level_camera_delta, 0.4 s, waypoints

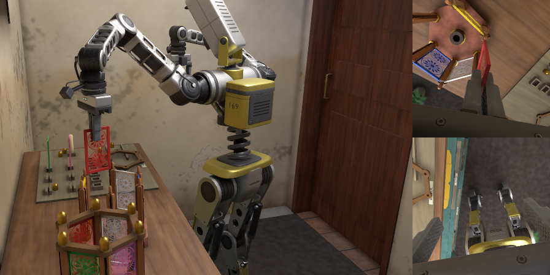R -117 302 1768, 0 100 0, 72 0 69, 110. L -296 339 1065, -1 100 0, -65 -1 76, 3. Base. Camera 633, 1 30 95, 100 -3 0

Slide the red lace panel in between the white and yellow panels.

L500571500500500500501 B500500500
